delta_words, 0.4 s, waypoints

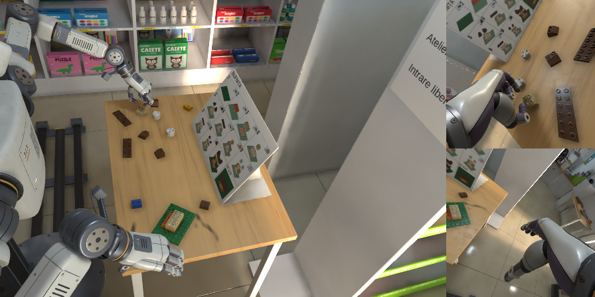R -67 768 357, 0 100 0, 97 0 25, 96, tips 15 -12 123, 21 106 124, 4 106 125, -13 107 122, -28 104 102. L -218 989 1141, 1 100 0, -95 0 32, 16, tips 17 -25 107, 17 -68 108, 6 -44 74, -10 -40 66, -21 -38 59. Base. Camera 1035, 9 72 68, 99 -12 0

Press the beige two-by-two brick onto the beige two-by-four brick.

R right 0 L down 7 near 1 tipaway 0t500500500i500500500m500500500r500500500l501500500 B500500500
